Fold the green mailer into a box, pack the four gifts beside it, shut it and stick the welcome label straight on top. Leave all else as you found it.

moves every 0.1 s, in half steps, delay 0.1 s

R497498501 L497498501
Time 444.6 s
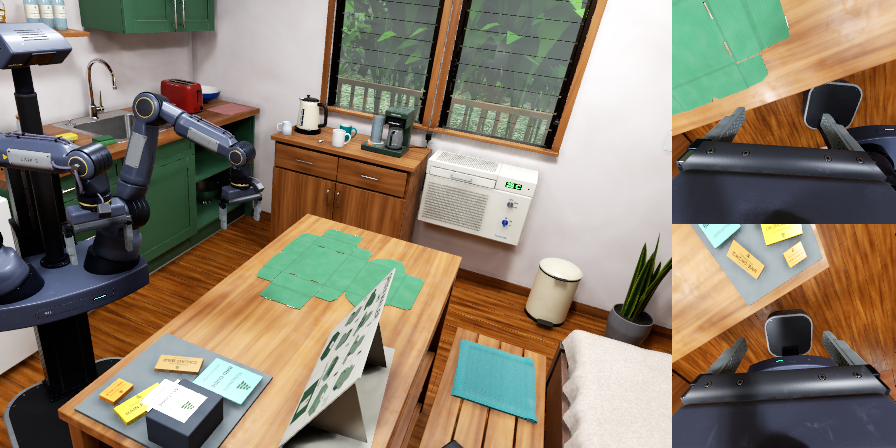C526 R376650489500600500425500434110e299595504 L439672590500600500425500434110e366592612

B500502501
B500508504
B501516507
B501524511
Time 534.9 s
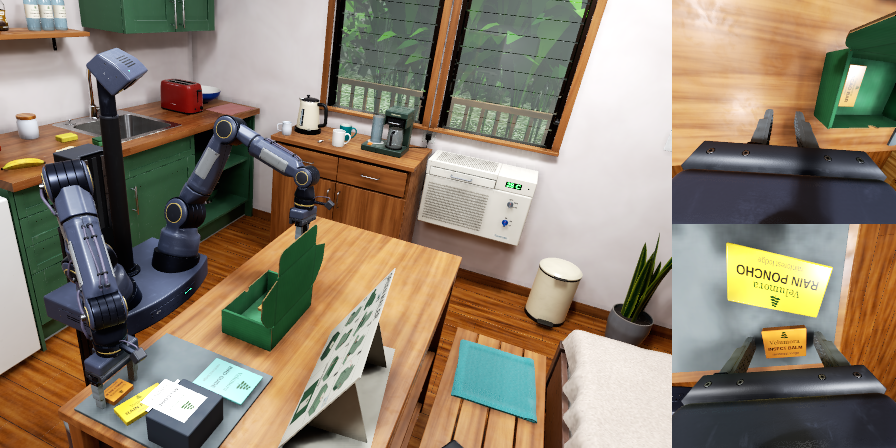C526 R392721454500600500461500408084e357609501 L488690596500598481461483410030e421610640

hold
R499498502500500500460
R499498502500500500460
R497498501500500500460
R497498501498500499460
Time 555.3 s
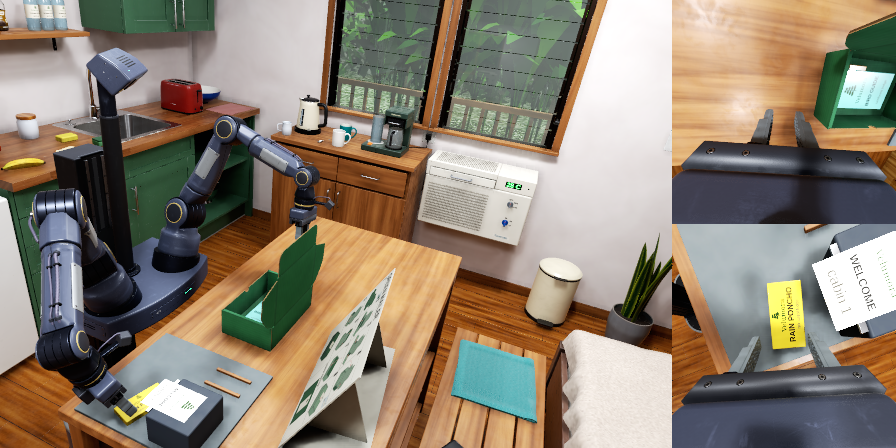C526 R403715440526591532577500437068e360621483 L488690595500598481461483410030e421610640

R503526502
R501520503
R499514502
hold
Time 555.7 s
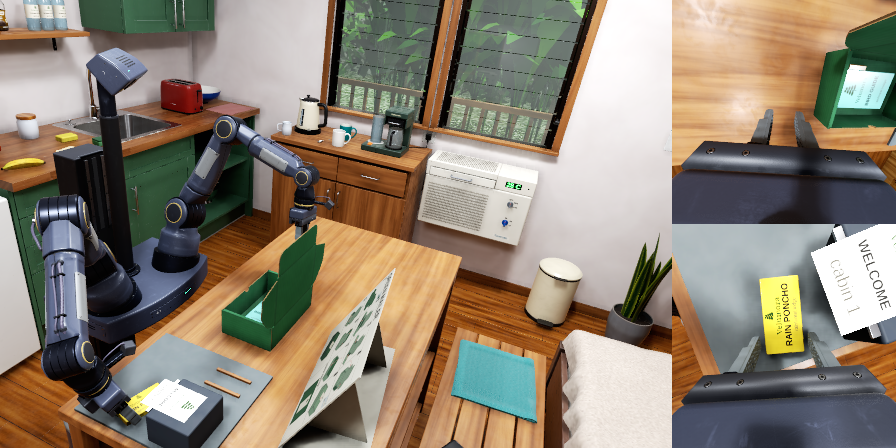C526 R404719440526591531577500436068e361623482 L488690596500598481461483410030e421610640

R499500502
hold
R499498502500500500460
R499498502500500500460
R499498502500500500460
hold
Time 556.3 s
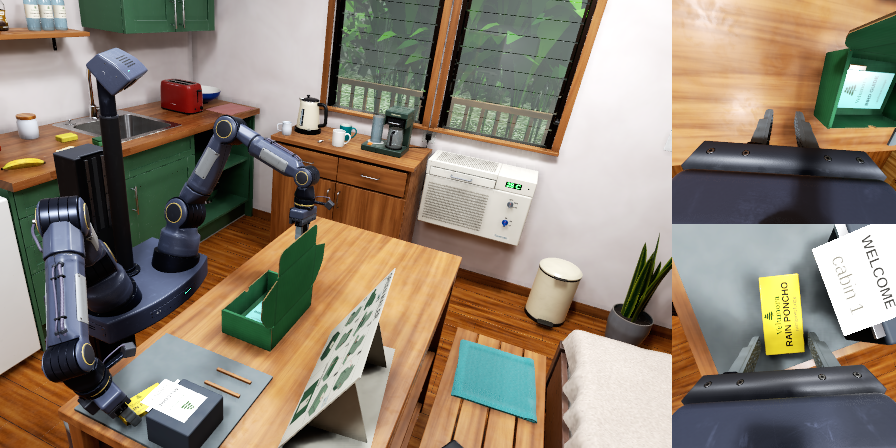C526 R404720440526591531577500436061e361623482 L488690596500598481461483410030e421610640

R499498502500500500460
R499498502500500500490
R499498502500500500490
R499498502500500500490
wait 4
R492490505
R485480510
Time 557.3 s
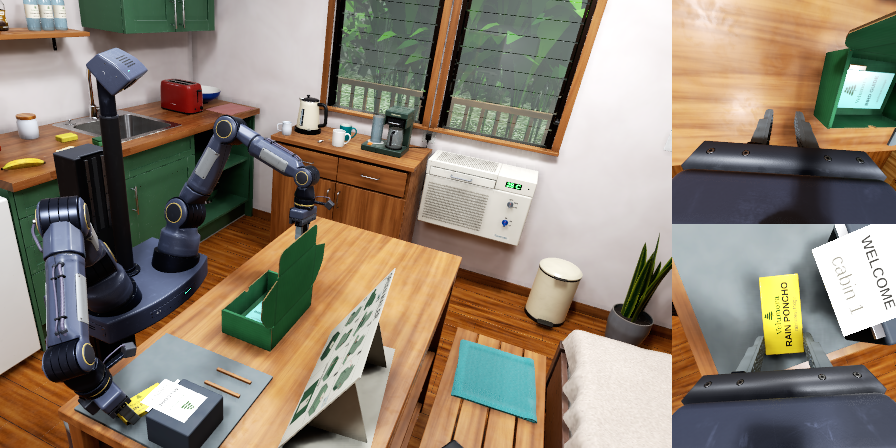C526 R404720440526591532577500436054e361622482 L488690596500598481461483410030e421610640

R469456524
R461436542
R475430557500498500500
R503438565500496500500
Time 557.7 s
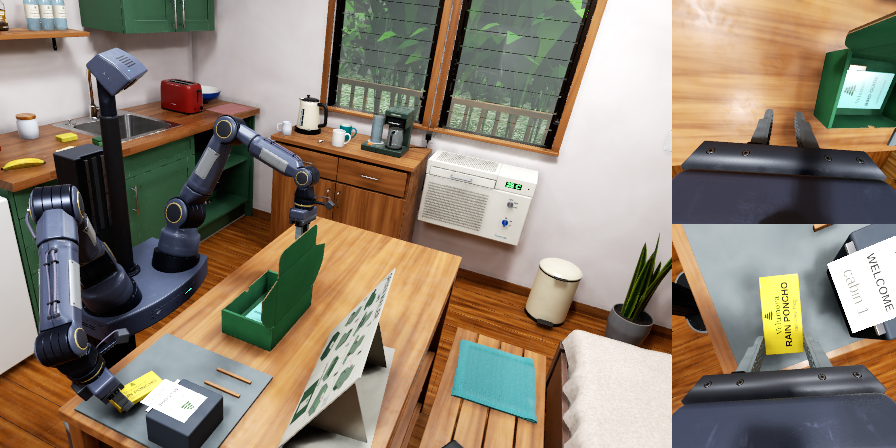C526 R397710446526591531577500436054e353614490 L488690596500598481461483410030e421610640

R534448572502494501500
R553458579502492501500
R564464583500492500500
R566466584500492500500
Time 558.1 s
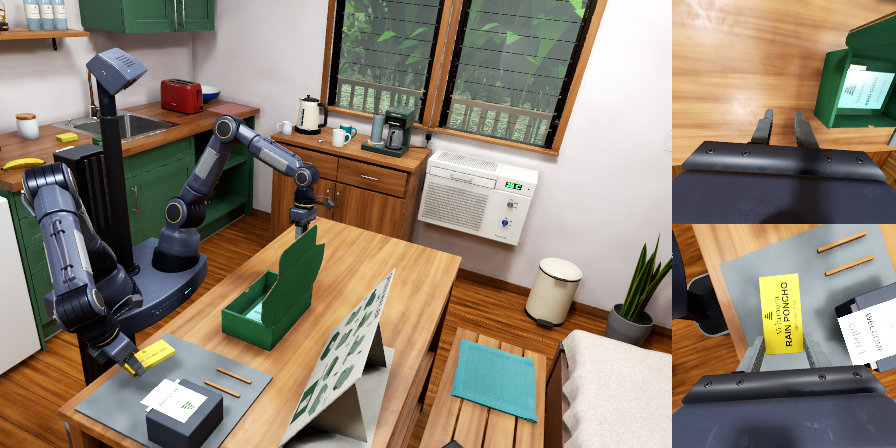C526 R405700462524591533580500440054e348609498 L488690596500598481461483410030e421610640

R570468586501492498500
R571470584501492498500
R572476585500492500500
R572482585500492500500
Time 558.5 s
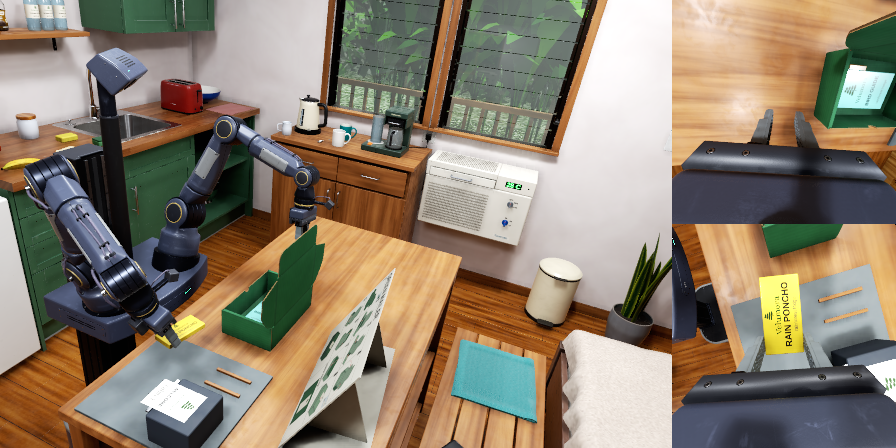C526 R420694480522591534583500445054e349608502 L488690596500598481461483410030e421610640

R572490583501492498500
R573494584501490498500
R574498582500490500500e554504511
R577498586500492500500
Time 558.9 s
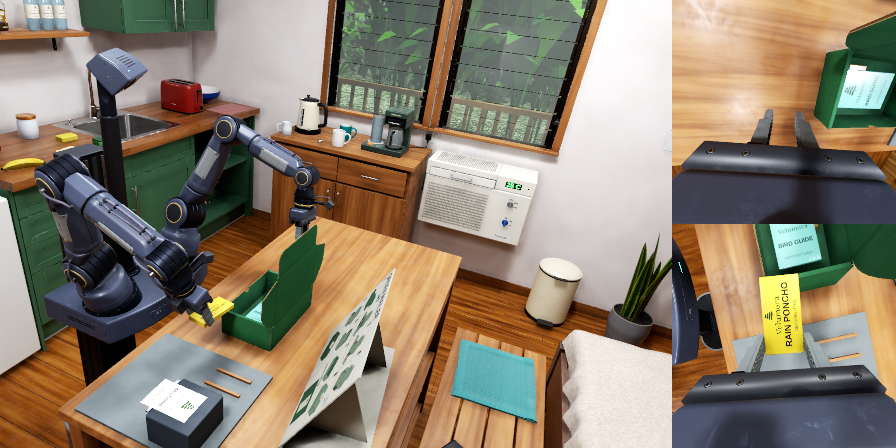C526 R436692497520592535587500450054e358609503 L488690596500598481461483410030e421610640

R575498585501494498500
R574498582501492498500
R571500580501492498500
R569504579500492500500
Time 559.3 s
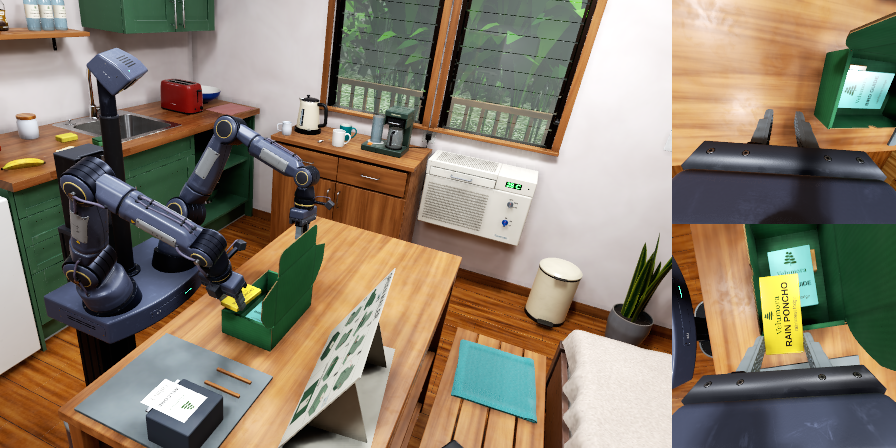C526 R452692515518592536590500456054e371611506 L488690596500598481461483410030e421610640

R561516569501494498500
R546530551501494498500
R529550534
R516568519
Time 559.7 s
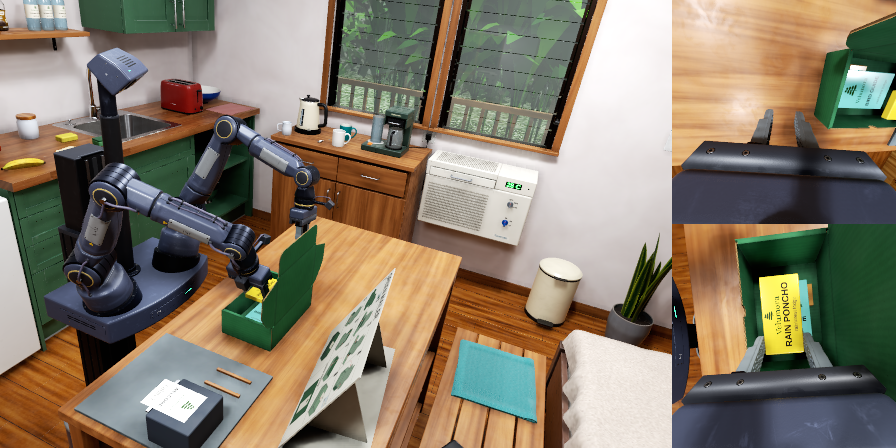C526 R464697528516591537592500460054e383615509 L488690596500598481461483410030e421610640

R506578506
R499580502
R496556500
R497530498
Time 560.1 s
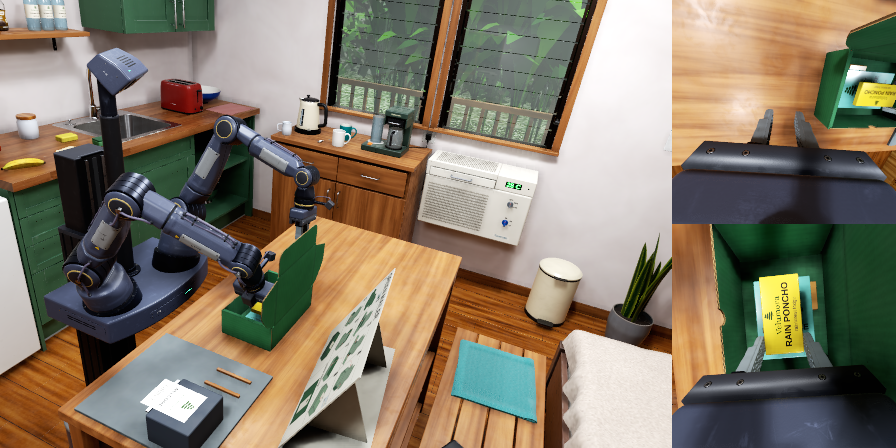C526 R466713530516591538592501460054e389620508 L488691596500598481461483410030e421610640

R498510499
R497504501498500499511
hold
R497500501500500500500
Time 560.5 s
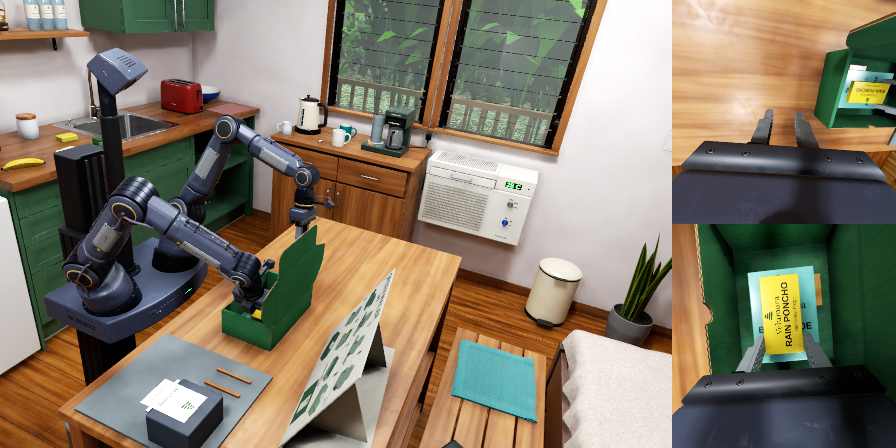C526 R466716530517591537592500460054e389620508 L488690596500598481461483410030e420610640

hold
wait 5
R498498499
hold
R497498498
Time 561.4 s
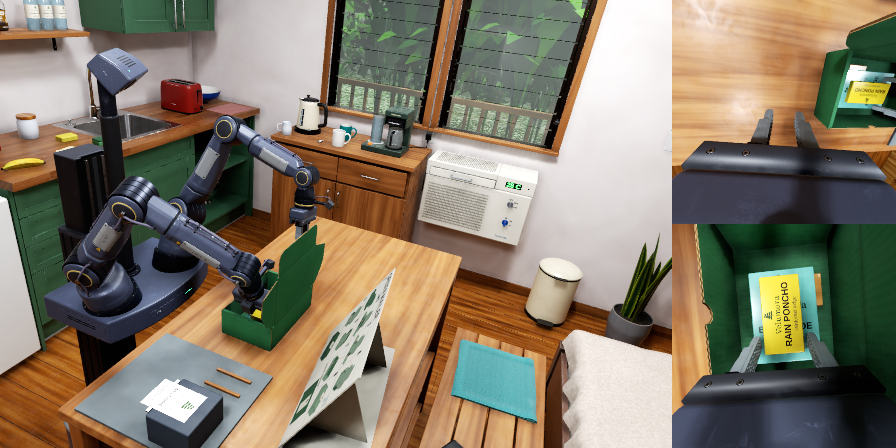C526 R466716530516591537592500460065e389620507 L488690596500598481461483410030e421610640

hold
hold
hold
R498478499e497492510 L501488491501516498514
R497456501 L502478480502530497500
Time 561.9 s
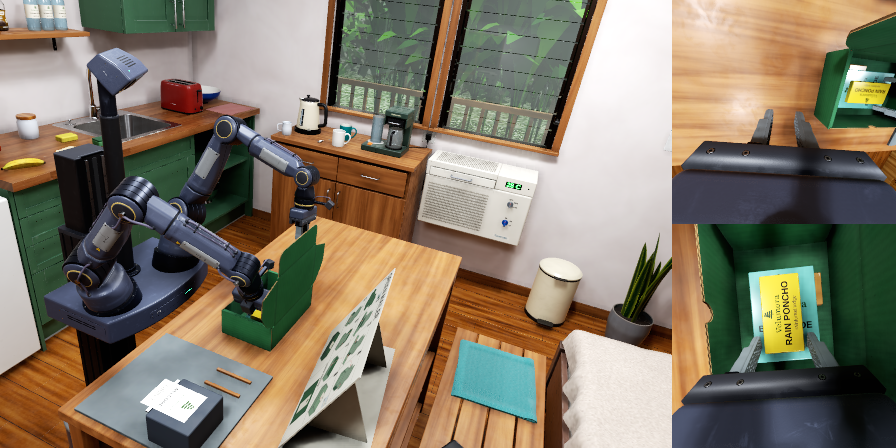C526 R465716530516591537592500460065e389620508 L488690596499598481460483410030e421610639

R499442502 L503472476502536497500
R498442499 L503472476500536496500
R498440499 L503472476500538496500
R496442495499500502479 L503474476503536495500
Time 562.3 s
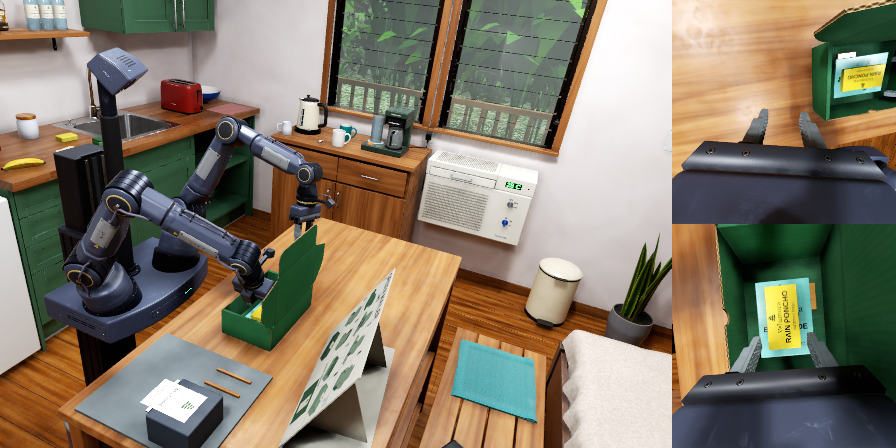C526 R465704529517591537591500460065e384616510 L489685591498598483437485424044e423611637

R494436471493500503500 L503472476503536495500
R487432443488500504500 L504472477500536496500
R484430430487500506500 L503474479500536496500
R483430427486500508500 L503474479502536497500
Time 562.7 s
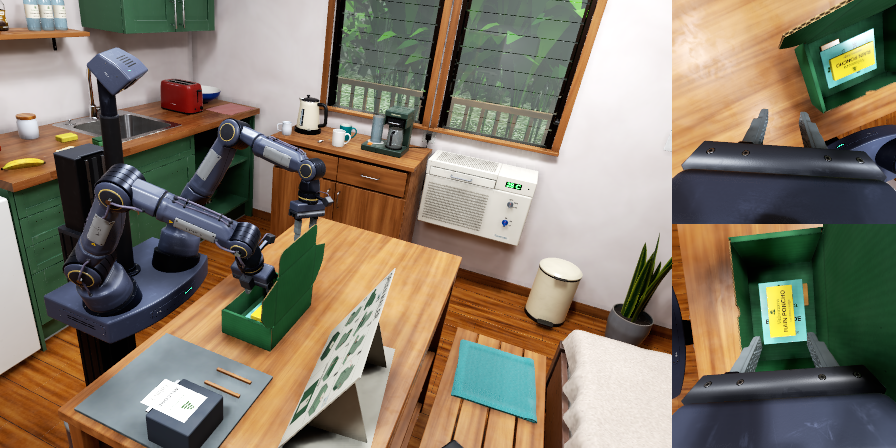C526 R464690522514594532592500460053e380613510 L491679586496599485418488443044e426612635

R485430428484500507500 L503472476502536497500
R485430428484500507500 L503472476502538497500
R485430428484500507500 L503472476501538494500
R492434432484500507500 L504474477501536494500
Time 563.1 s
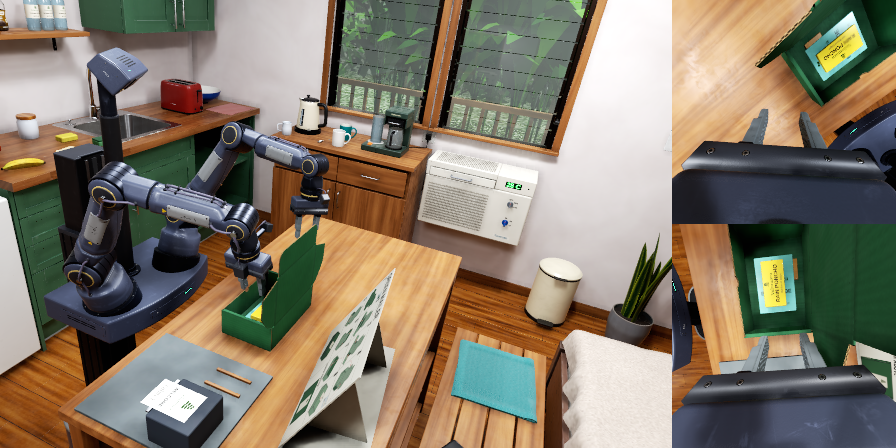C526 R461675506510597521591500459044e379613509 L492674581495599488406491468044e429614631

R516448442483500509500 L503474479502536497500
R540466452483500509500 L504474477502536497500
R553496466487500506500 L509476477500536496500
R547520479491500504500 L513480478500536496500
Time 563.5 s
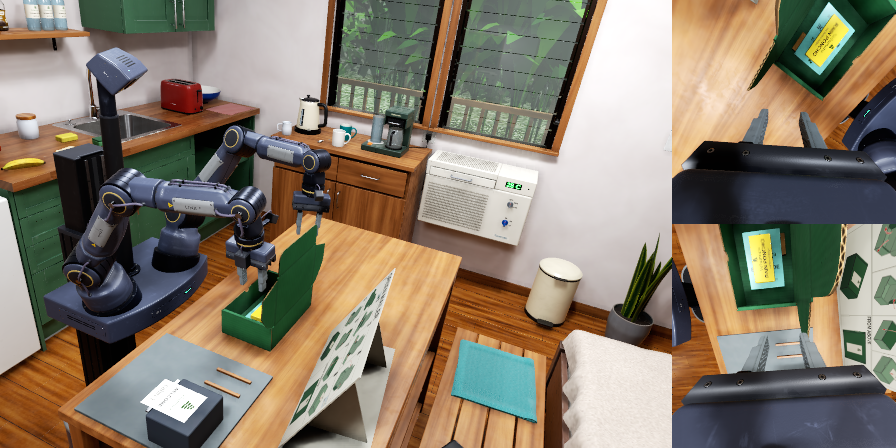C526 R466666494504599510591500460044e391620510 L493668576495599490400495493044e432616627

R530544490493500503500 L521484477503536495500
R510556499 L528492477503536495500
R499540502 L531494479500536496500
L533496480500536496500
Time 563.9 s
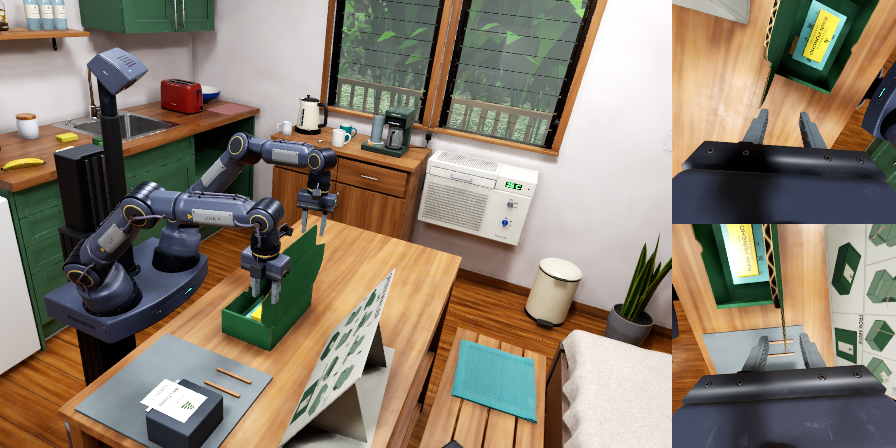C526 R472675492502600506591501459044e395623510 L499666571496600492402498521044e439622619

L529508483502530497500
L521522485502524497500
L510544492
L503558499498504499500
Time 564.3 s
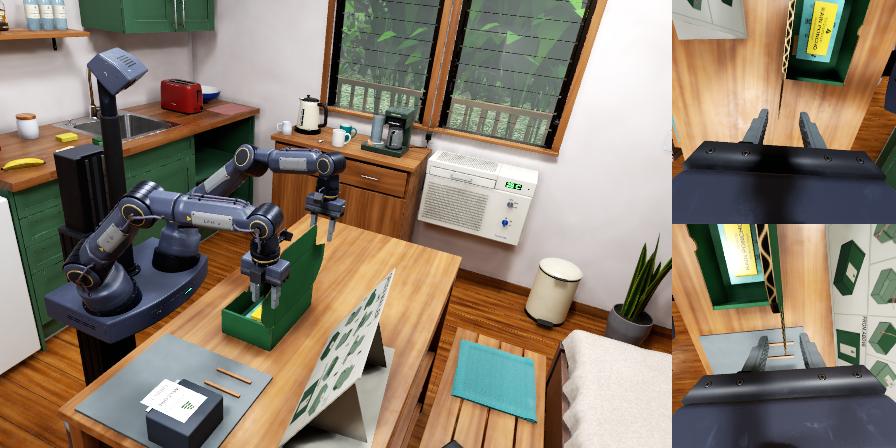C526 R472676492502600506591500459044e395623510 L505669567497600494408500540044e443627615

L497542501
R497500501
L497498501
R497498501500500500460 L499496502501500498460
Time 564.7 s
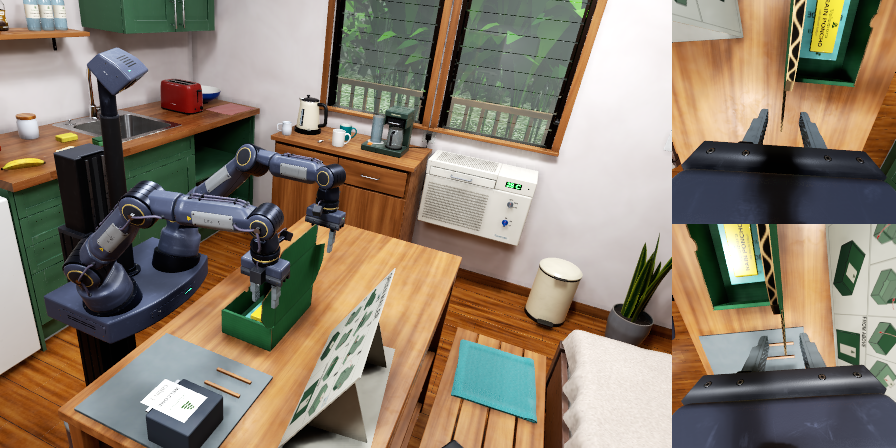C526 R472676492502600506591500460044e395623510 L505676567497600493409500541044e443626617

R497498501500500500460 L499498502501500498460
R497498501500500500460 L497498501500500500460
R497500501500500500463 L497500501500500500464
hold
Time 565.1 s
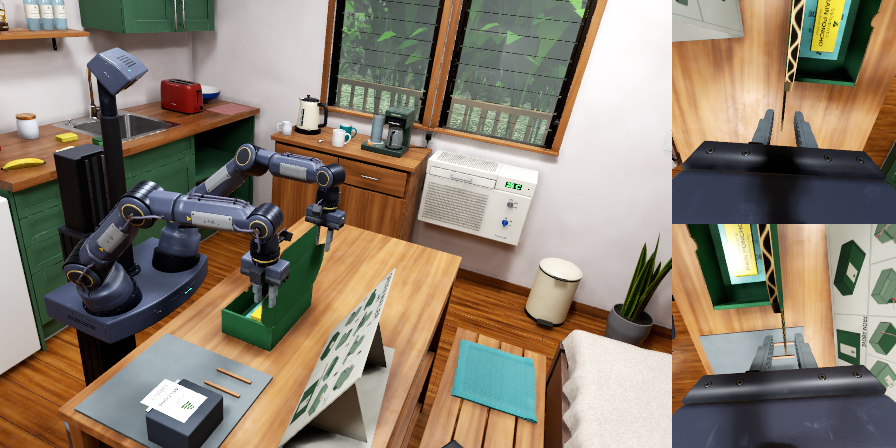C526 R472676492502600506591500459016e395623510 L505676567497600494409500541014e443626617

hold
L497498501
hold
hold
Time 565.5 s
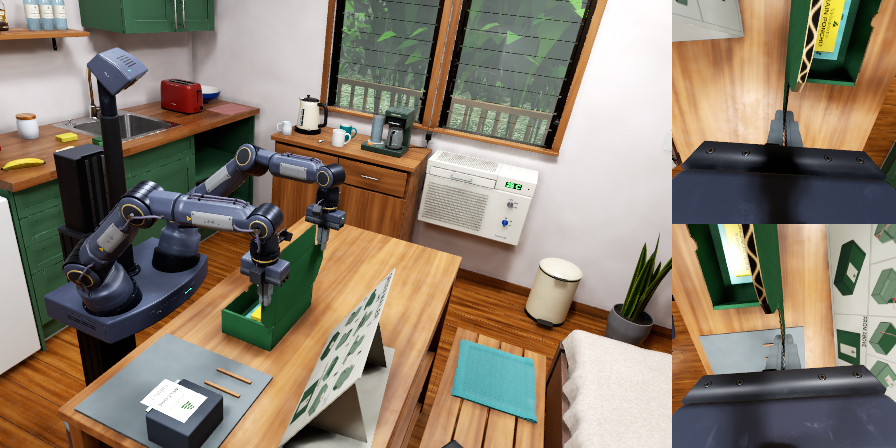C526 R472676492502600506591500460002e395623510 L505676567497600494409500541002e443626617

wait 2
R492498505500516500500 L491498504500484500500
R486498508498534499500 L483498506500466500500
R481498512499542497500e481478516 L480498507500458500500
R483498513500540500500 L479498504500460500500
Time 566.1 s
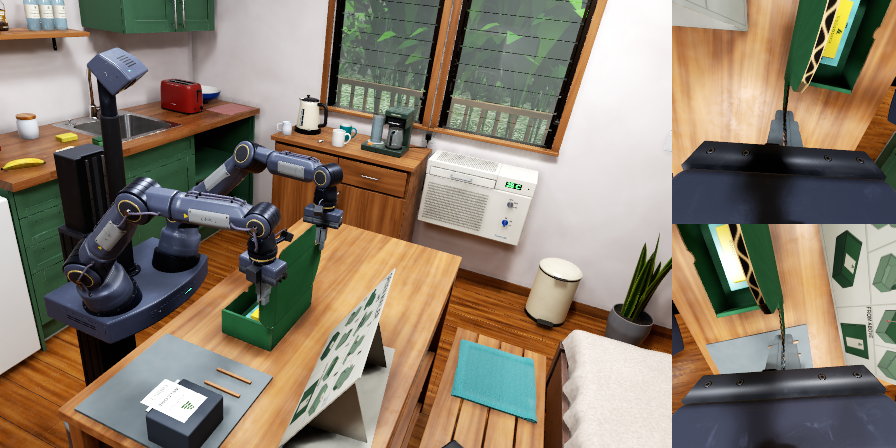C526 R469676494504600505582499443002e391620511 L502676568499600493402500522002e440623619

R486498512500540500500 L480498502500460500500
R485498514500540500500 L478498501500460500500
R486498515500540500500 L479498499500460500500
R486498515500540500500 L478498498500460500500
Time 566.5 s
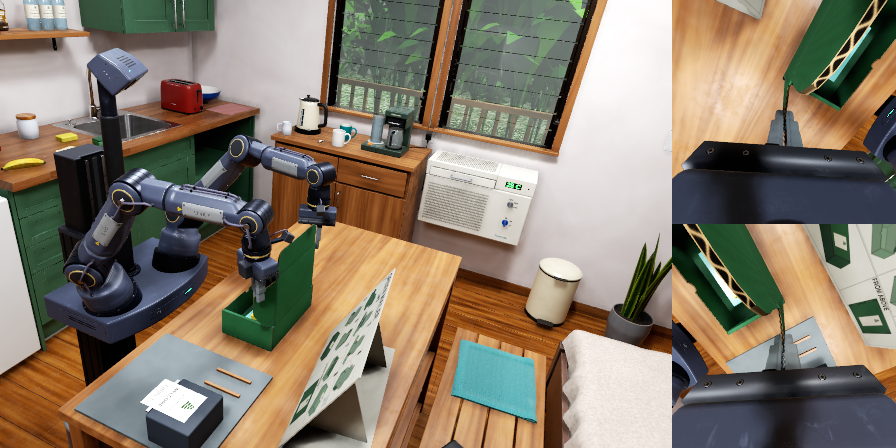C526 R467676496506600504562499422002e387616514 L499676569501600493400500493002e436620621

R488498516500540500500 L479498497500460500500
R490498517500542500500 L480498495500460500500
R491498518502540501500 L481498493499460502500
R491498518502540501500 L481498493499460502500
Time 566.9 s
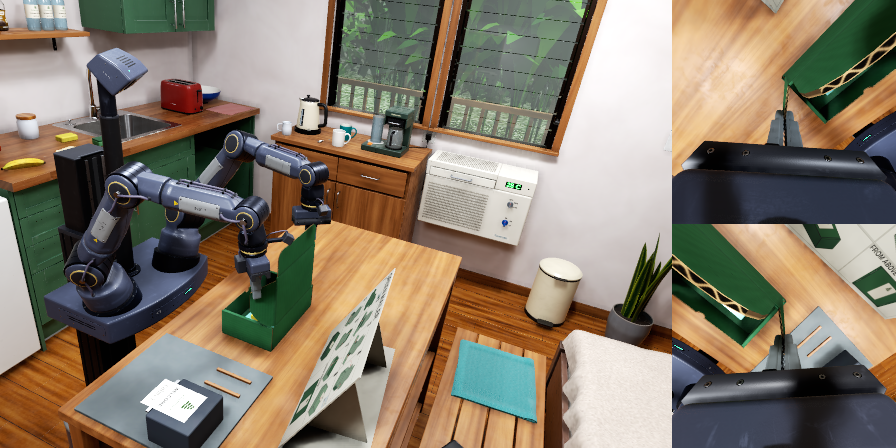C526 R465676499507600502536500407002e385614517 L495676568503600493407500464002e432617621

R493498519500540500500 L481498493500460500500
R493498519500540500500 L482498491500460500500
R495498520500540500500 L483498490500460500500
R498498520500540500500 L484496488500460500500
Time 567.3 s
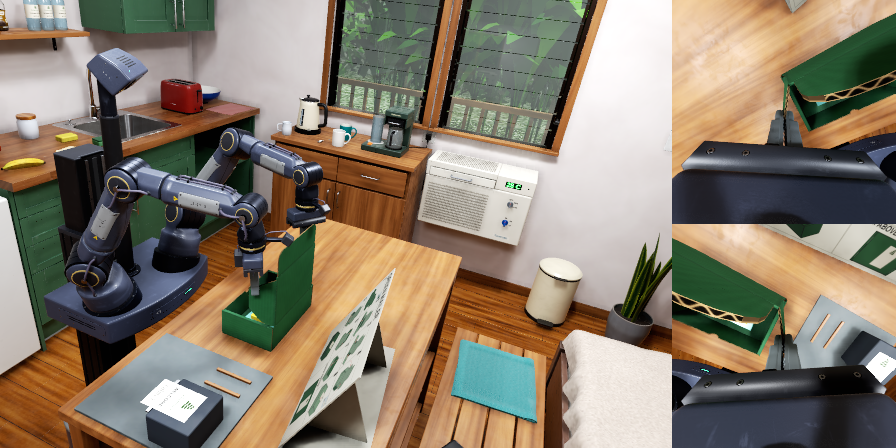C526 R464676503507600500507500400002e383612521 L492676566505600495421500438002e429615620

R499498521500540500500 L484496488500460500500
R500498519500540500500 L485498486500460500500
R500498519500540500500 L485498486500460500500
R500500519501540498500 L485498486498460499500
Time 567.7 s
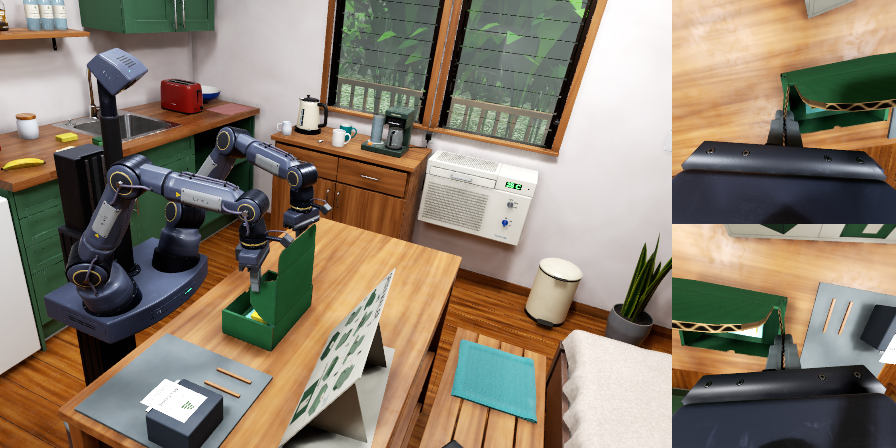C526 R464676507507600498478500403002e383612525 L489676563506600496443500418002e427614618

R495504520497534489500 L480504490493464491500
R485508521493530480500e454474526 L474508496490470482500
R476514521489522472500 L467514504486480473500
R473518519486514468500 L467518508484488469500
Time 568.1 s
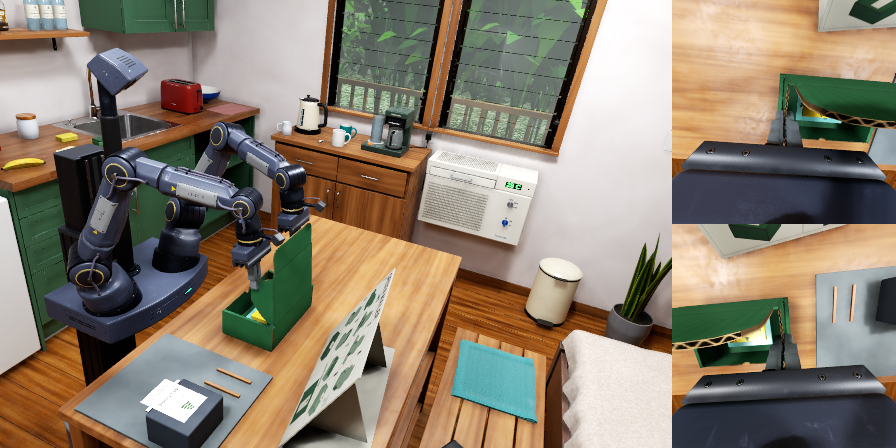C526 R462678511519598491457500410002e375607529 L484678562519598492462500407002e419609622

R470522515487506467500 L470520510485494467500
R471524513486500468500 L472522511486498468500
R473526510485500470500 L474526512486500468500
R475528511485500467500 L477528512485500467500
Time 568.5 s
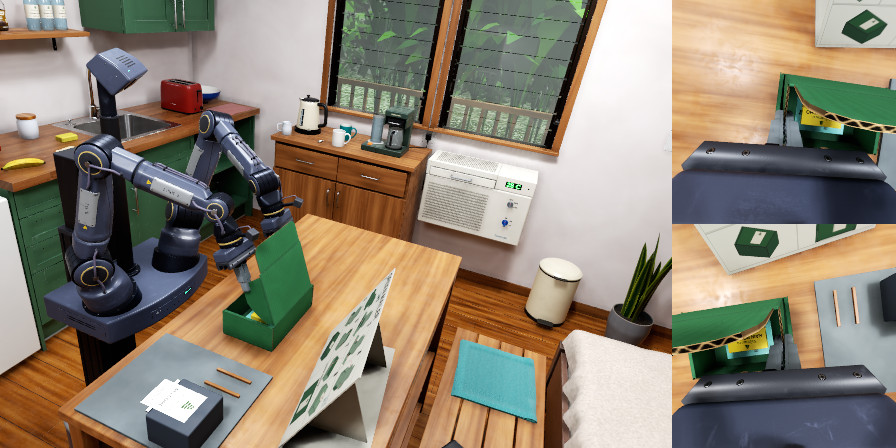C526 R457683514542589481455502411002e359602530 L479683564542589482464498407002e408605633

R478530510486500468500 L477528512486498468500
R480530509487500471500 L478528510485500470500
R484518507492500481500 L485518505491500483500
L493506500496500495500
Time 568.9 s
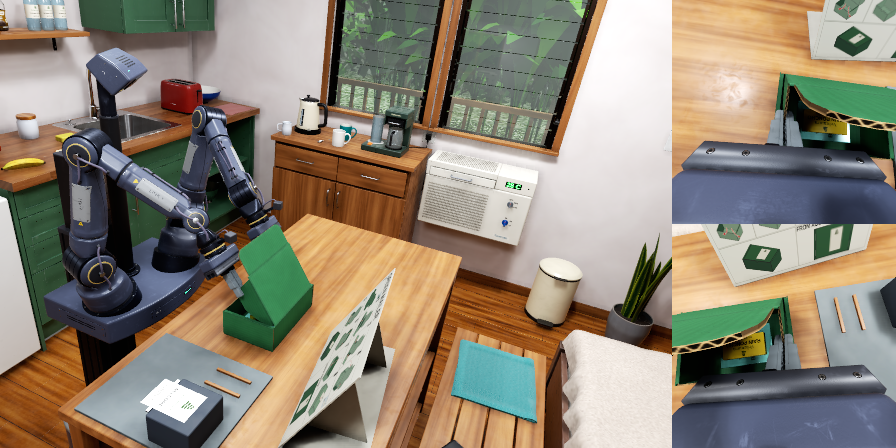C526 R453689516559577474456503410002e353601536 L475689566559577475463497407002e403603637

hold
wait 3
L497498501500500500512
hold
hold
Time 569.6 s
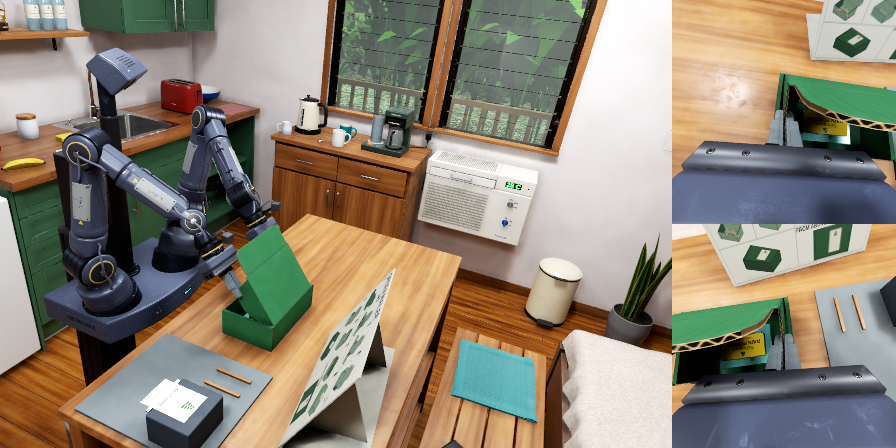C526 R453689516559577474456503410002e352601536 L475689566559577475464497407002e403603637

hold
hold
hold
L492488505501502498500
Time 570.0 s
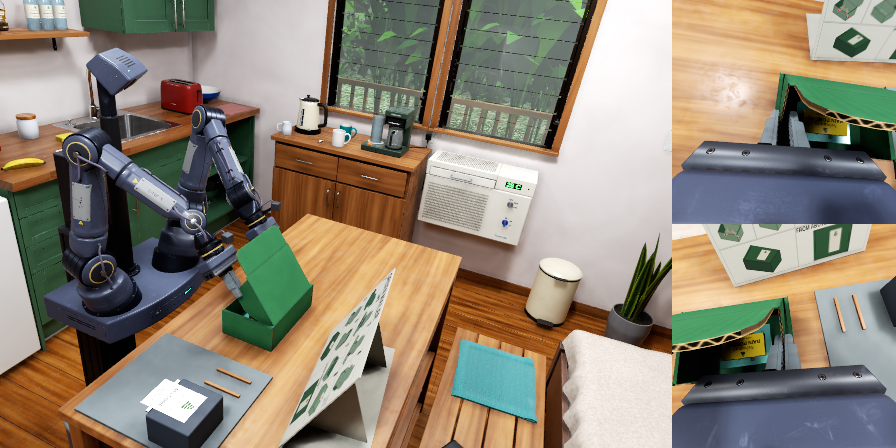C526 R453689516559577474456503410002e352601536 L475689566559577474464497407014e403603637

L480470514504508498500
L482460534505508496500
L500464563504504498500
L517466561505508499500
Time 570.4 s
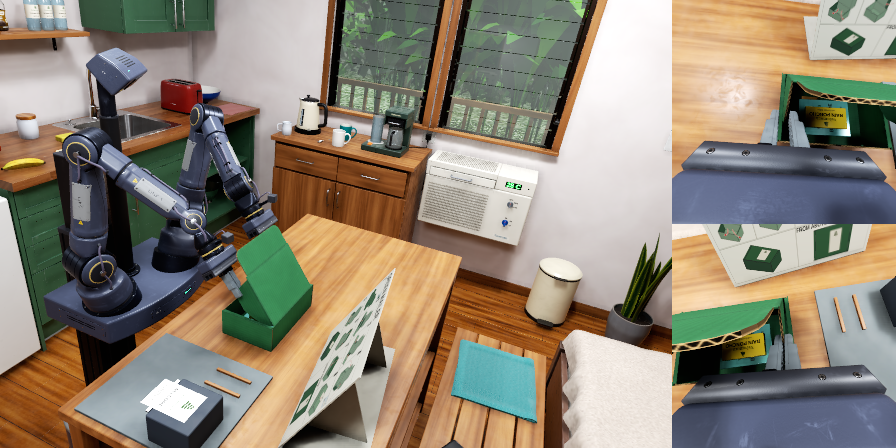C526 R453689516559577474456503410002e353601536 L473682573559576474460500409014e398604647

L521458531513520498500
L520450502519528495500
L519448492522530495500
L519450492522530495500
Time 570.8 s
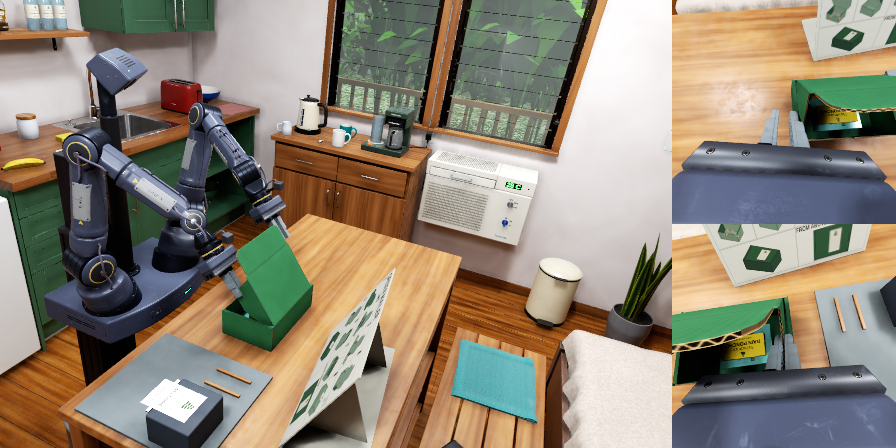C526 R453689516559577474456503410002e353601536 L477673576556578473445511418014e397605651

L519448492522532495500
L519448492520532493500
L520448493520532493500
L517452491519530495500
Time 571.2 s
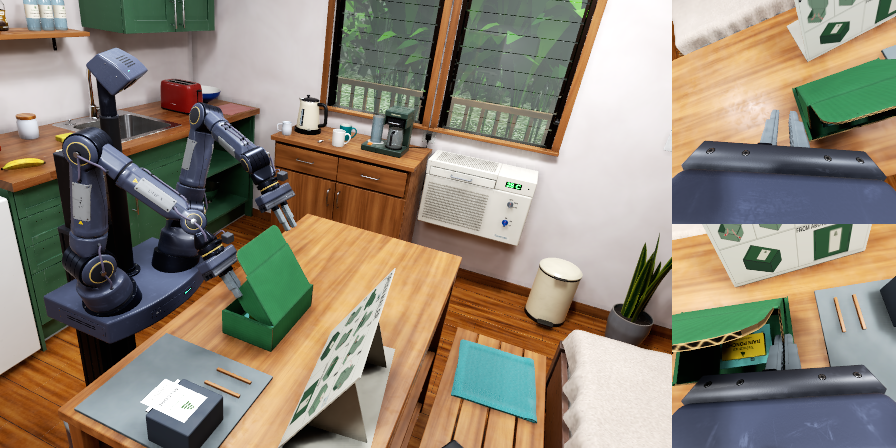C526 R453689516559577474456503410002e352601536 L482662575553580472428525435014e398605648

L514452488522530495500
L510458476522532495500
L502470462522532495500
L497478454520530493500
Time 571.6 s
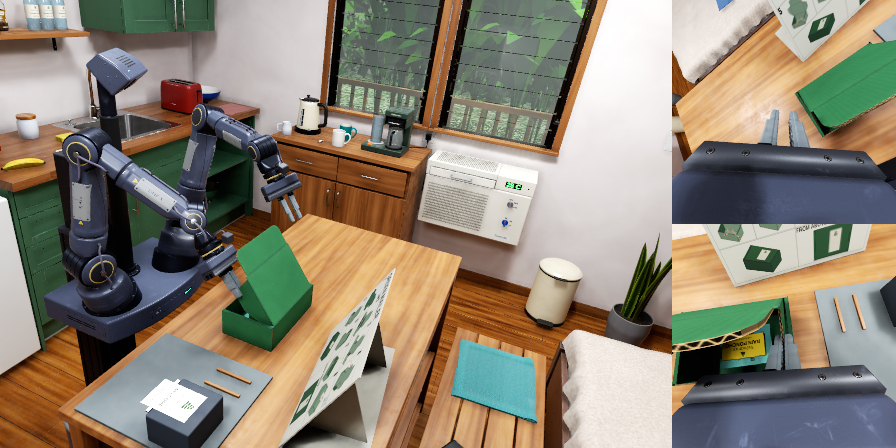C526 R453689516559577474456503410002e352601536 L484654570549583473417536458014e402604643

L495480450520530493500
L494480448520530493500
L494482448519530495500
L488486446519530495540
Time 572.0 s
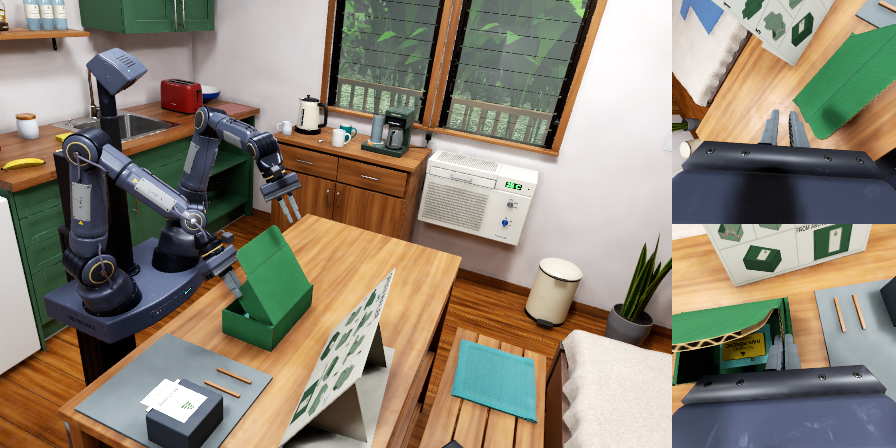C526 R453689516559577474456503410002e352601536 L484650559547585475412544483014e406604634

L475496441519530495500
R500500500500500500512 L463502438519528495500
L457504435519528495500
L457506435517528494500
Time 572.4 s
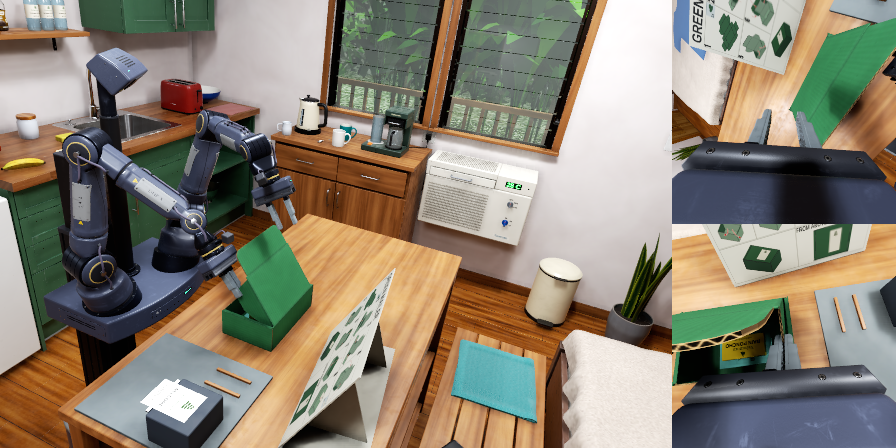C526 R453689516559577474456503410002e353601536 L477650546544587478412547509049e409605624

L459506436517528494500
R491488504498498499500 L461508441516526496500
R477468507495494501500 L457510446515524498500
R466464494495492501486 L452516460511518497500
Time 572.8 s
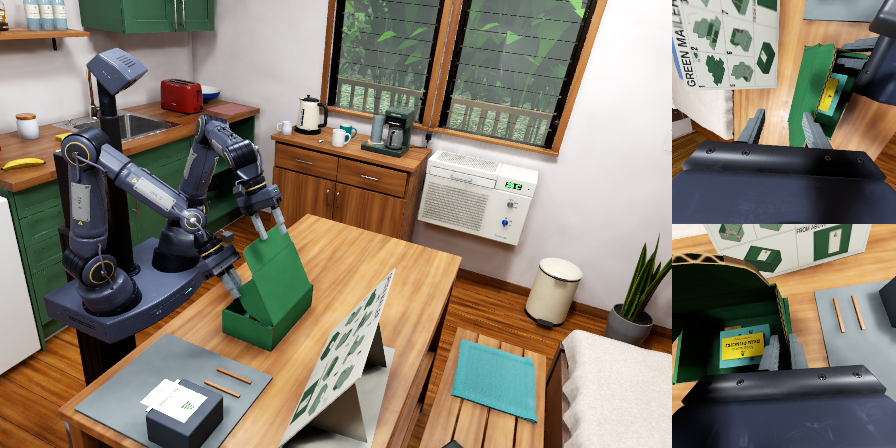C526 R451686516559576474458501409014e349601535 L469652533543588481417547531054e410606615

R462480466 L449524472
R469500458506498501500 L459524487501502498500
R485514479519494504500 L479512497500500500500
R497522501529490506500
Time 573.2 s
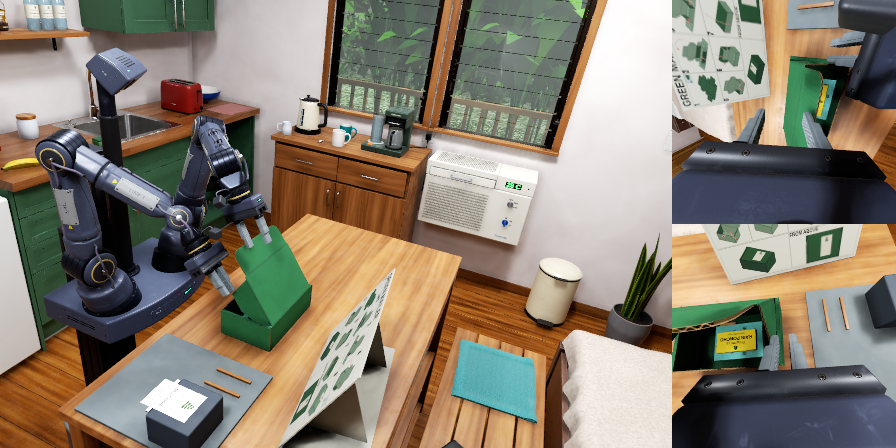C526 R445685510559578480461505408001e342602523 L462656529544588481420547536054e408606613

R500522507532490505500 L499500502
R499520509533490503500
R497518510533490503500 L499500502
R498518508533490503500
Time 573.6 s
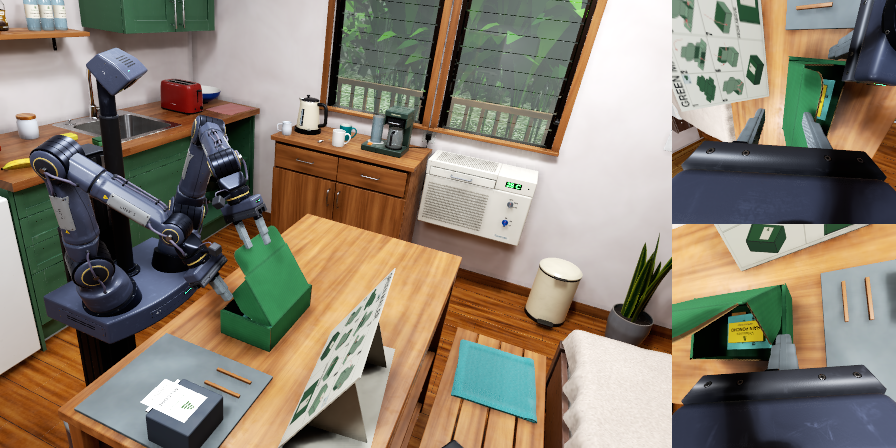C526 R446690511556583503467526409000e344603516 L462656529543588481419547536054e408606613

R499518509533490503500
R499520509533490503500
R499518509531490502500
R499518509531488502500
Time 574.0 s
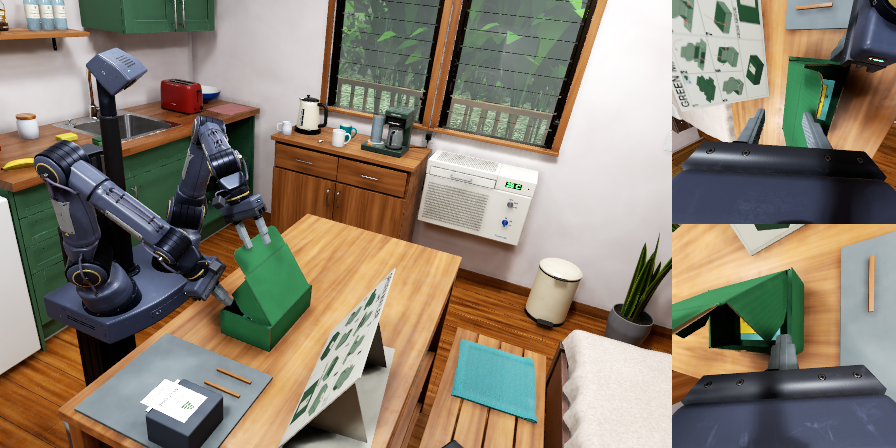C526 R446694513553581526472546415000e350604512 L462656529543588481419547536054e408606613

R498516508533488503500
R504522512526492504500
R515530521
R519534523503498499500
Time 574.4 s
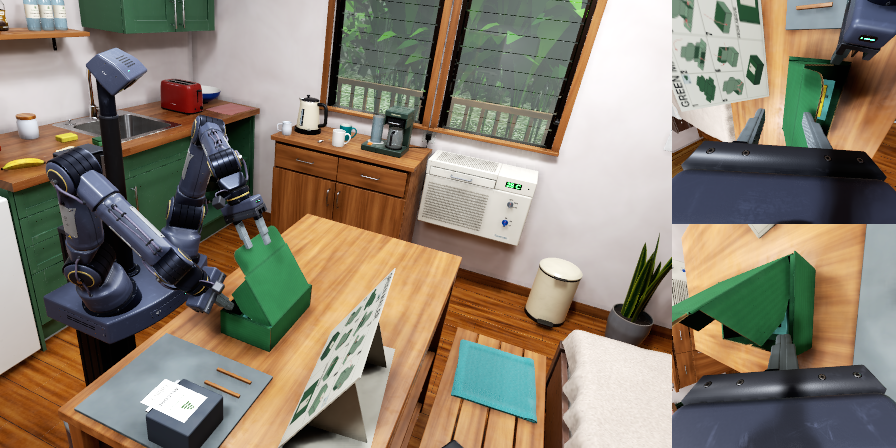C526 R447699515549576543476559423000e359607509 L462656529543588481419547536054e408606613

R511532513
R501524503
R496518500
hold
